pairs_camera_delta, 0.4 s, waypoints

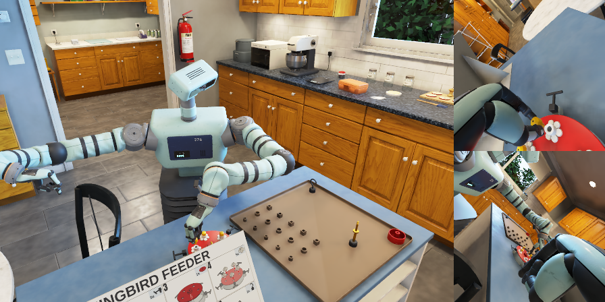R -532 130 978, 43 79 44, 90 -43 -11, 0, tips 18 37 67, 15 40 105, 5 37 63. L -96 268 948, 1 89 45, 56 -38 73, 3, tips 13 -29 104, 13 -51 105, 6 -37 53. Base. Camera 752, -1 -89 -45

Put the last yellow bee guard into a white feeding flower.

R: position x=+0 y=+0 z=+0 thumb thumb_x=+1 thumb_y=+0 thumb_z=+0 index index_x=+0 index_y=+0 index_z=+0 middle middle_x=+0 middle_y=+0 middle_z=+0 | L: position x=+0 y=+1 z=+2 rotation rx=-0.2 ry=+0.0 rz=+0.2 grip=-2 thumb thumb_x=+1 thumb_y=-10 thumb_z=-3 index index_x=+1 index_y=+8 index_z=-3 middle middle_x=+0 middle_y=+0 middle_z=+0 | base forward=+0 left=+0 turn_left=+0.0
